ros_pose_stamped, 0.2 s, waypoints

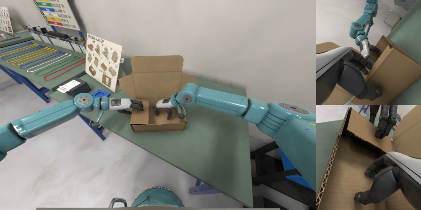R 516 -26 817, 0 0 -100, 43 90 0, 49, tips 16 12 125, 21 74 125, 4 78 125. L 507 111 873, 31 -48 -82, -4 86 -51, 49, tips 15 -11 124, 21 -78 126, 4 -73 125. Base. Head 0 49. Camera 167 0 1301, 66 0 -75, 0 -100 0
right_pose: {position: {x: 0.5158, y: -0.0264, z: 0.8171}, orientation: {x: 0.221, y: 0.975, z: -0.001, w: 0.000}}
right_gripper: {position: 0.0490}
right_thumb: {thumb_x: 0.0156, thumb_y: 0.0121, thumb_z: 0.1245}
right_index: {index_x: 0.0212, index_y: 0.0745, index_z: 0.1249}
right_middle: {middle_x: 0.0044, middle_y: 0.0777, middle_z: 0.1249}
left_pose: {position: {x: 0.5069, y: 0.1111, z: 0.8729}, orientation: {x: -0.060, y: 0.953, z: -0.260, w: 0.145}}
left_gripper: {position: 0.0491}
left_thumb: {thumb_x: 0.0151, thumb_y: -0.0113, thumb_z: 0.1243}
left_index: {index_x: 0.0212, index_y: -0.0781, index_z: 0.1259}
left_middle: {middle_x: 0.0042, middle_y: -0.0727, middle_z: 0.1254}
base: {forward: 0.0000, left: 0.0000, turn_left: 0.000}
head: {pan: 0.002, tilt: 0.849}

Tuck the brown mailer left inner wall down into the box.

right_pose: {position: {x: 0.5147, y: -0.0288, z: 0.8002}, orientation: {x: 0.221, y: 0.975, z: 0.000, w: -0.001}}
right_gripper: {position: 0.0494}
right_thumb: {thumb_x: 0.0156, thumb_y: 0.0148, thumb_z: 0.1249}
right_index: {index_x: 0.0212, index_y: 0.0786, index_z: 0.1253}
right_middle: {middle_x: 0.0044, middle_y: 0.0791, middle_z: 0.1254}
left_pose: {position: {x: 0.5089, y: 0.1123, z: 0.8648}, orientation: {x: -0.049, y: 0.970, z: -0.184, w: 0.149}}
left_gripper: {position: 0.0437}
left_thumb: {thumb_x: 0.0151, thumb_y: -0.0193, thumb_z: 0.1243}
left_index: {index_x: 0.0212, index_y: -0.0788, index_z: 0.1259}
left_middle: {middle_x: 0.0042, middle_y: -0.0770, middle_z: 0.1252}
base: {forward: 0.0000, left: 0.0002, turn_left: 0.000}
